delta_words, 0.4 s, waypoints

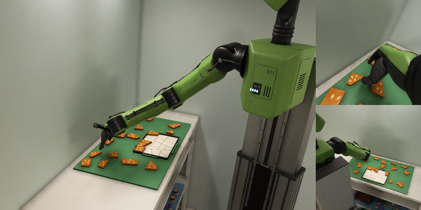R -216 697 1271, -33 93 15, -4 -17 98, 33, tips 15 14 124, 15 79 126, 6 43 75, -10 40 67. Base. Camera 1618, 3 36 93, 100 -7 0

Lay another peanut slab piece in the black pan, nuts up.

R left 20 down 4 near 21 tipnear 6 cw 9 tipleft 4 close 1i500499500m500500500r500500499 B500500500
